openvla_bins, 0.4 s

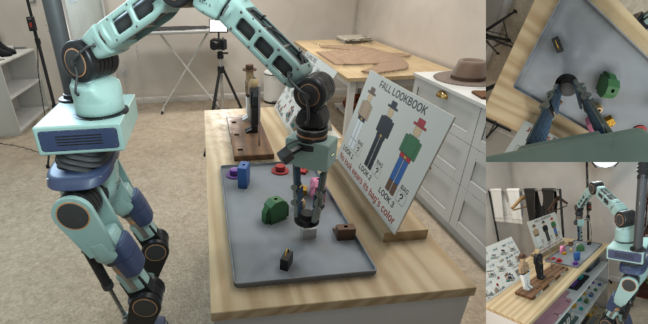R 148 110 858, 2 89 45, -84 -22 50, 30. Base. Camera 586, -2 -89 -45

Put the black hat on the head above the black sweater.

115 64 181 128 109 120 44 128 128 128
